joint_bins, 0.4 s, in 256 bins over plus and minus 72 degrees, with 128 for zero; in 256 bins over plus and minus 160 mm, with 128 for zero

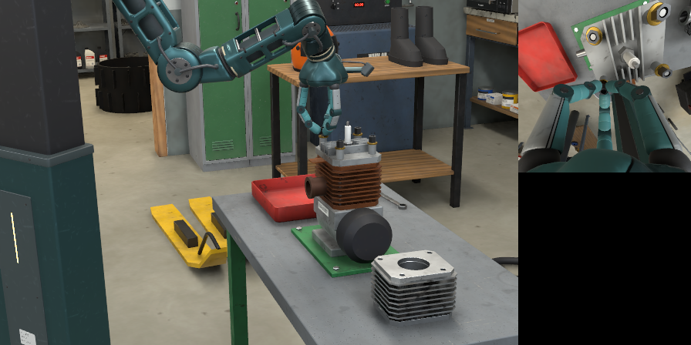R joints 60 23 94 35 -96 126, 357 -357 262, 0 -1 -100, -100 -7 0, 8, tips 0 -13 151, 9 5 152, -12 7 151. Torso joints 828. Base. Camera -1029 -1163 664, 78 55 -30, 57 -82 -3

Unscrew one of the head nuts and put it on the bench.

128 128 128 129 127 127 22 128 121 131 138 133 133 120 132 132 128 128 128 128
